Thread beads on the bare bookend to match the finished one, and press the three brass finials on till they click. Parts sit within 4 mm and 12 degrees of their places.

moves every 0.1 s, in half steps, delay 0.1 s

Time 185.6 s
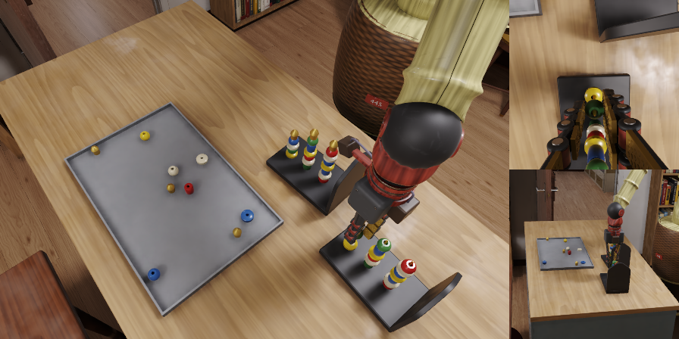C556 R546647315500600501580500560020e574500382

R500532503
R502512504
hold
hold
hold
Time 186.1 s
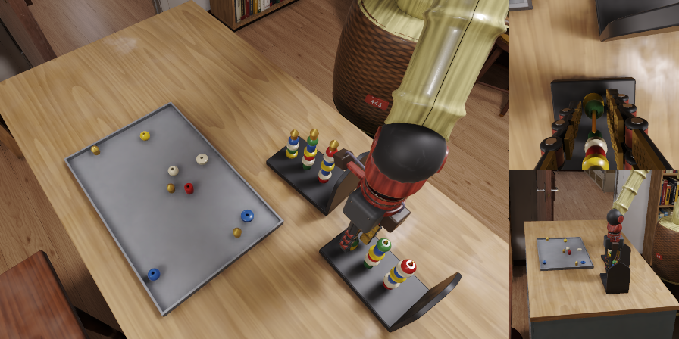C556 R547654315500600500580500560034e573504379

hold
hold
hold
R497482503
R497466503
R499436502
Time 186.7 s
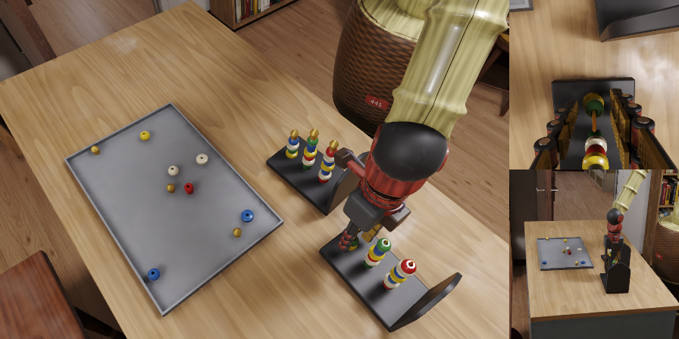C556 R546652315500600500580500560039e573504379

R500416503
R499394502
R498384506
R491378508
R485378511
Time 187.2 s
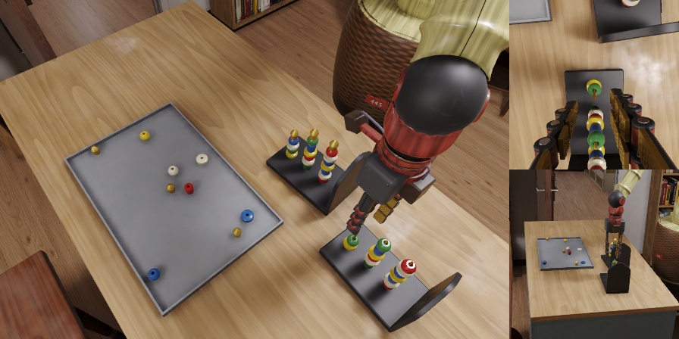C556 R546629316500600499580500560039e577492388

R475382518
R461388528
R440408541
R425432552
R412468562
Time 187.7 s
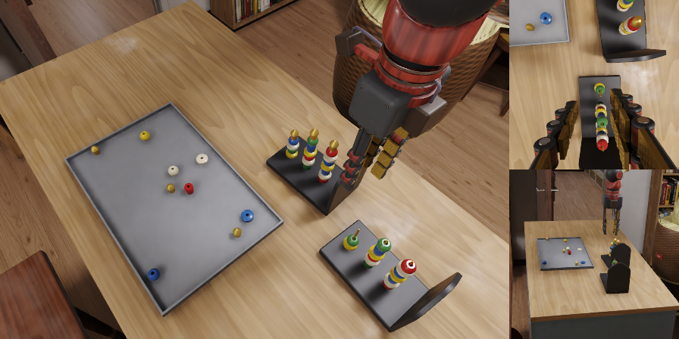C556 R537602322500600499580500560039e579480402

R404498565
R404526568
R406542565
R411552563
R415558562
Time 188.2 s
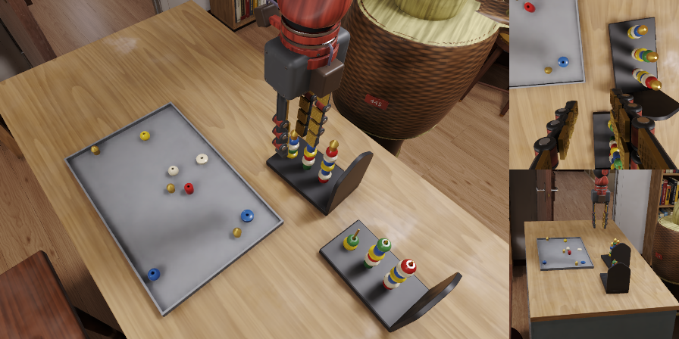C556 R513606338501600500580499560039e570481408

R417562561
R416564560
R416564560
R416564560
R417564558
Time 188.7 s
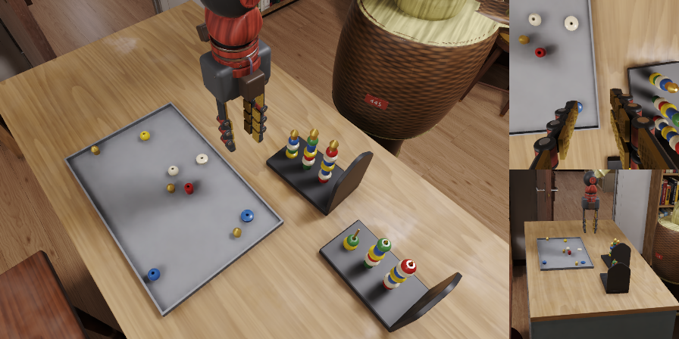C556 R492622352501600500580499560039e555488408

R420566558
R423564555
R431564549
R447560539
R464554527
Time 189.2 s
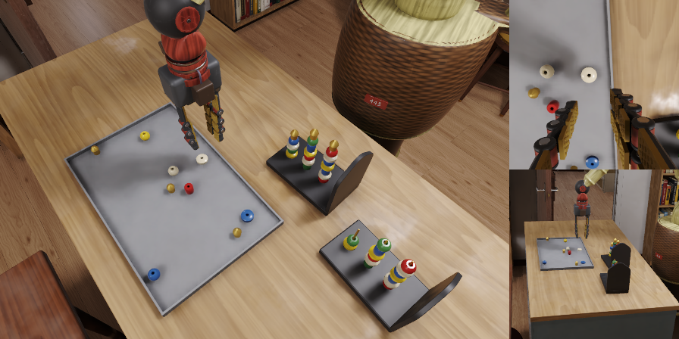C556 R472639366501600500580499560039e540499409

R482540516
R494526508
R500512503
hold
hold
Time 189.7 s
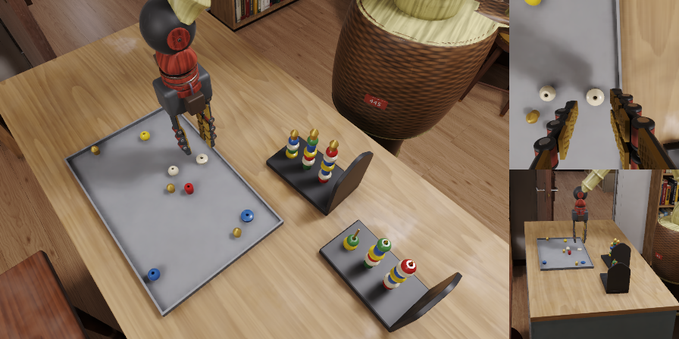C556 R468647369500600500580500560039e534506409

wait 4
R506496499
hold
hold
hold
R503510500
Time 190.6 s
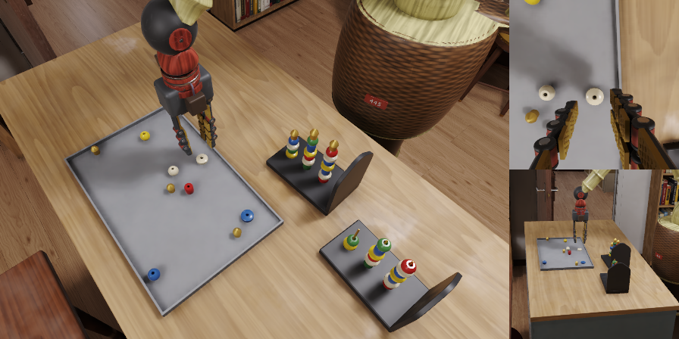C556 R469647369500600500580500560039e534506408

R506526499
R506544499
R503550500500500500483
R502542501
R503528503
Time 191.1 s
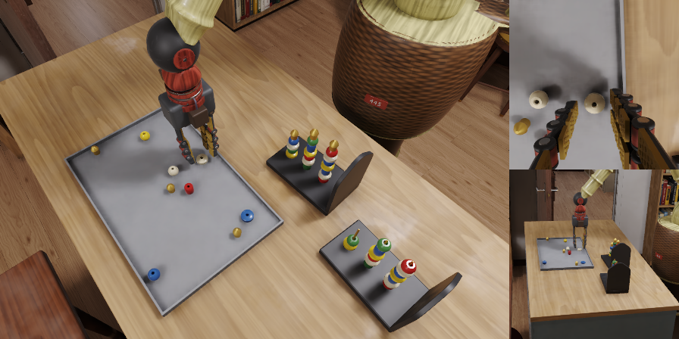C556 R469657368501600500580499560039e531511407

R504510501
hold
hold
hold
R502498501
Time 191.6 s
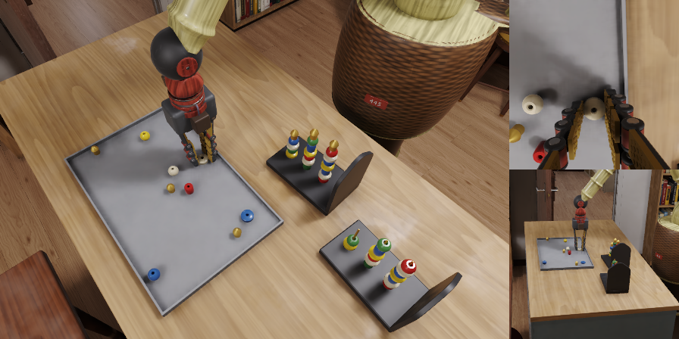C556 R469660368500600500580500560025e530513406

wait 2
R502486501
R503470500
R505442497
R514424493
R532414480
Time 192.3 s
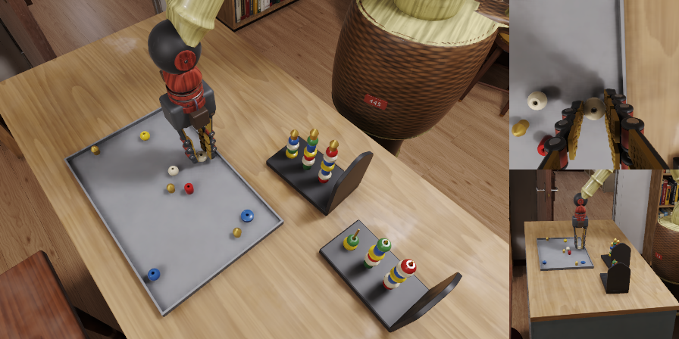C556 R469655368500600500580500560025e532510407

R555420465500500500500
R575434451
R586448444
R591462441
R593468439
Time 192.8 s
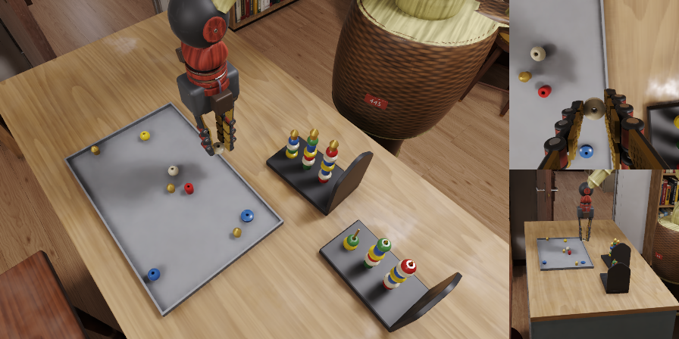C556 R483637359499600500580501560025e545497406

R594472438
R594470438
R594470438
R594470438
R593472439
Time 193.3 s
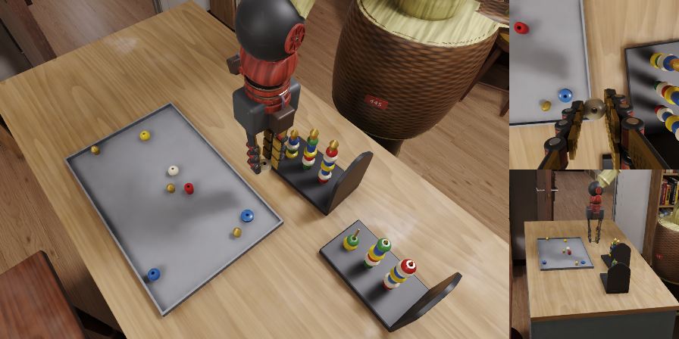C556 R506630343499600500580500560025e559491401

R593472439
R593472439
R593472439
R587476443
R581482447
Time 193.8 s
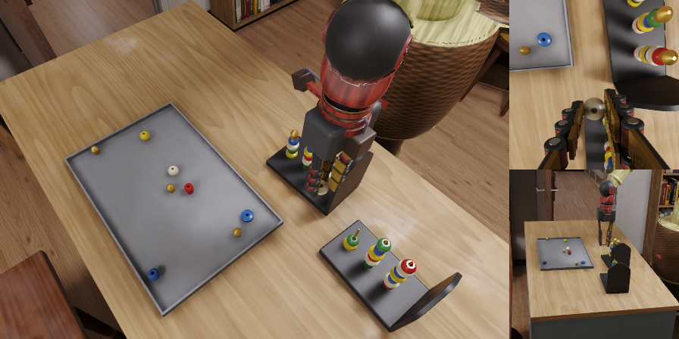C556 R530624327499600500580500560025e572488397

R566494456
R551506467
R529516480
R514518493
R503510500
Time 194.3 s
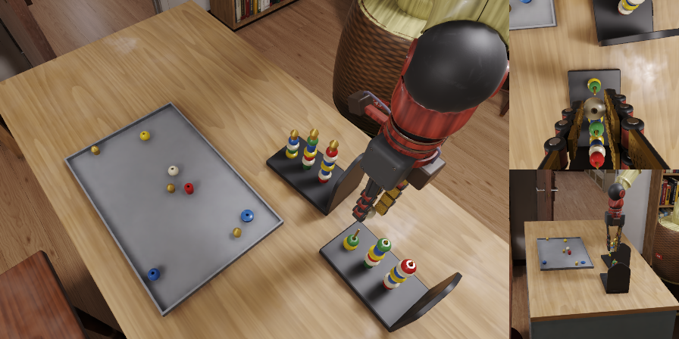C556 R546624316500600500580500560025e578489392

hold
hold
hold
hold
R497498503
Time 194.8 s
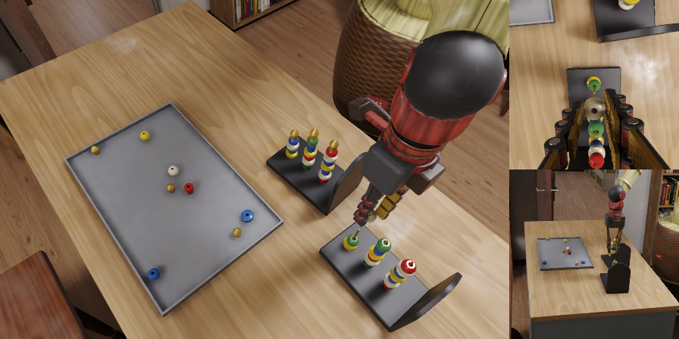C556 R546625316500600500580500560025e578489391

R496498505
hold
R499496504
hold
hold
R500508503
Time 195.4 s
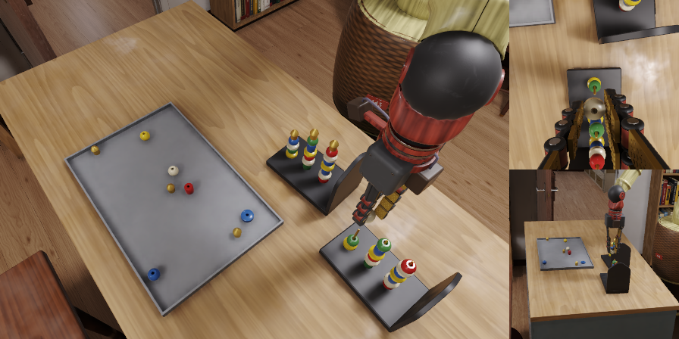C556 R546625316500600500580500560025e578489391

R502520504
R502540504
R502550501
R500548503
R500536503499500502500
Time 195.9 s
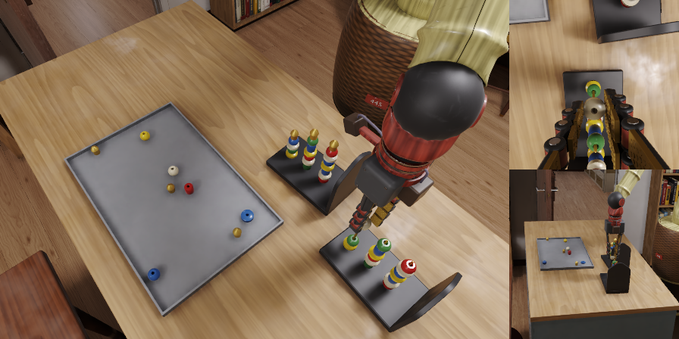C556 R546635316501600500580499560025e576493387

R499524504
R501524506
R500532503
R500542503500500500518
R499538502
